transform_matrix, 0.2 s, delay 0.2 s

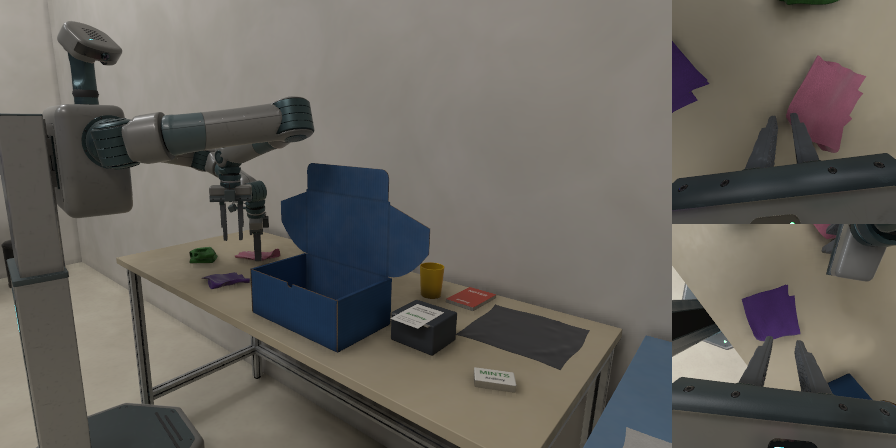R 410 -141 161, 0 1 -100, 86 -50 0, 37. L 573 -1 29, 10 17 -98, 49 85 20, 22. Base. Camera -204 -1446 528, 61 76 -23, 78 -62 0
right matrix: 0.504 0.864 0.003 0.410 0.864 -0.504 0.005 -0.141 0.006 0.000 -1.000 0.161; gripper: 0.037
left matrix: -0.864 0.492 0.104 0.573 0.503 0.848 0.166 -0.001 -0.006 0.196 -0.981 0.029; gripper: 0.022
base: 0.000 0.000 0.000

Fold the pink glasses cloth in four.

right matrix: 0.504 0.864 0.003 0.410 0.864 -0.504 0.004 -0.141 0.005 0.001 -1.000 0.161
left matrix: -0.845 0.532 0.043 0.581 0.534 0.843 0.064 0.020 -0.002 0.077 -0.997 0.075; gripper: 0.019
